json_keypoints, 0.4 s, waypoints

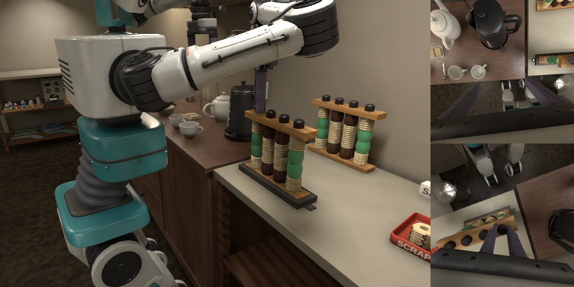R 420 -145 225, 0 0 -100, 53 85 0, 27. L 400 141 314, 0 0 -100, 0 -100 0, 128. Base. Camera -153 -771 443, 51 78 -37, 83 -56 -2
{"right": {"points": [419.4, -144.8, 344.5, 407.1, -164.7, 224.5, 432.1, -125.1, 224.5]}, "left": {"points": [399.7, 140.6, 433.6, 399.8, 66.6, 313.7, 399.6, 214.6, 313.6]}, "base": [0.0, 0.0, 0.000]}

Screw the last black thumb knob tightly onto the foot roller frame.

{"right": {"points": [418.9, -145.3, 344.2, 409.0, -146.3, 224.2, 429.0, -144.9, 224.3]}, "left": {"points": [399.7, 141.5, 434.1, 399.8, 67.4, 314.1, 399.6, 215.4, 314.1]}, "base": [-0.2, 0.0, 0.000]}
